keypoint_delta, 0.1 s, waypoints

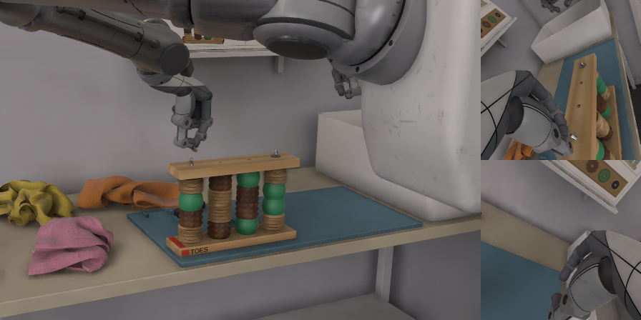R 210 226 1386, 0 100 0, -22 0 97, 10, tips 17 32 123, 18 69 123, 7 47 80, -11 43 71. L -74 291 1207, 3 100 7, -53 8 -84, 0, tips 19 -44 122, 20 -56 124, 7 -47 75, -11 -45 66. Base. Camera 1288, 1 25 97, 100 -3 0

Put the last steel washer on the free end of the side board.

R500501501499499504501499496t500500500i500500501m500500499r500500499 L500500500499500491504500499t500499500i499501499m500500501 B500500500
